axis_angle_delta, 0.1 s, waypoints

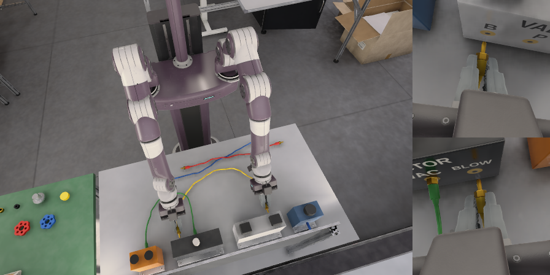R 599 -178 70, 57 0 -82, 1 -100 1, 12. L 594 197 70, 58 2 -82, 2 -100 0, 12. Base. Camera 821 -66 1073, -52 8 -85, 23 97 -5

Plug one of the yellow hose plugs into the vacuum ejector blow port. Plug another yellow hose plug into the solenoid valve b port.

right position: 0.8 0.3 -0.6; rotation: 0.48 -0.69 -0.55 0.7; gripper: 0.0
left position: 0.9 -0.3 -0.6; rotation: -0.69 0.51 0.52 0.5; gripper: 0.0
base: 0.0 0.0 0.0
